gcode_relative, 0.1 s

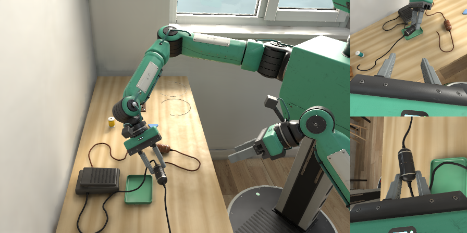R 617 -266 108, -5 70 -71, 82 -38 -43, 31. L 518 -57 259, 44 -62 -66, -90 -33 -29, 56. Camera 1026 231 756, -57 -59 -57, -75 66 5

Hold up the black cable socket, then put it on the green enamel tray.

T1 G91 G1 X4.7 Y-6.9 Z-7.9 A-1.4 B-3.4 C-1.1 S0.7
T2 G91 G1 X-0.4 Y0.5 Z2.0 A-0.5 B1.4 C1.0 S55.5
